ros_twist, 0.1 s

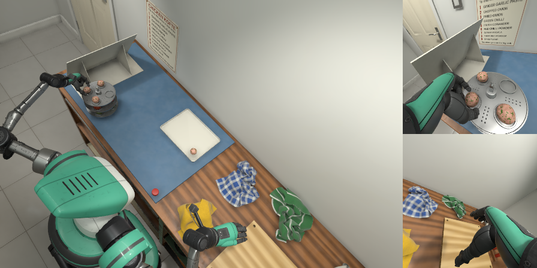R 378 -387 304, 21 -11 -97, 88 -41 24, 96, tips 15 -12 123, 21 106 124, 4 106 125, -13 107 122, -28 104 102. L 347 631 164, 31 -30 -90, -71 -71 0, 29, tips 15 -16 124, 15 -77 126, 7 -44 74, -10 -41 64, -22 -40 59. Base. Camera 67 -382 1354, 42 31 -85, 74 -66 13

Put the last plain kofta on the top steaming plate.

right_twist: {linear: {x: 0.000, y: 0.000, z: 0.000}, angular: {x: 0.00, y: 0.00, z: 0.00}}
right_gripper: {position: 0.096}
right_thumb: {thumb_x: 0.000, thumb_y: 0.000, thumb_z: 0.000}
right_index: {index_x: 0.000, index_y: 0.000, index_z: 0.000}
right_middle: {middle_x: 0.000, middle_y: 0.000, middle_z: 0.000}
right_ring: {ring_x: 0.000, ring_y: 0.000, ring_z: 0.000}
right_little: {little_x: 0.000, little_y: 0.000, little_z: 0.000}
left_twist: {linear: {x: 0.006, y: -0.009, z: 0.053}, angular: {x: 0.00, y: 0.00, z: 0.00}}
left_gripper: {position: 0.029}
left_thumb: {thumb_x: 0.000, thumb_y: 0.000, thumb_z: 0.000}
left_index: {index_x: 0.000, index_y: 0.000, index_z: 0.000}
left_middle: {middle_x: 0.000, middle_y: 0.000, middle_z: 0.000}
left_ring: {ring_x: 0.000, ring_y: 0.000, ring_z: 0.000}
left_little: {little_x: 0.000, little_y: 0.000, little_z: 0.000}
cmd_vel: {linear: {x: 0.000, y: 0.000}, angular: {z: 0.00}}
